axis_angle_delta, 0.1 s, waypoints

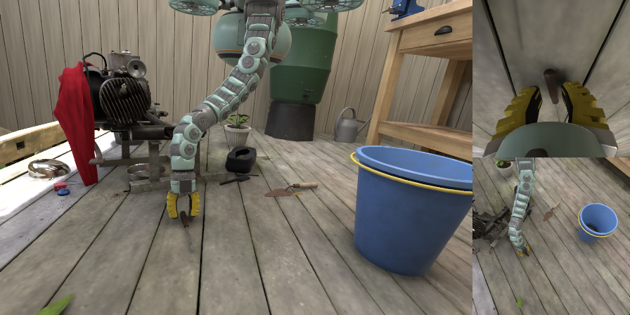R 501 -218 27, 25 7 -97, -24 97 1, 33. Camera 1155 -158 403, -95 12 -29, 9 99 9

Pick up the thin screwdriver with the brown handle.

position: 0.0 0.0 0.0; gripper: 3.1
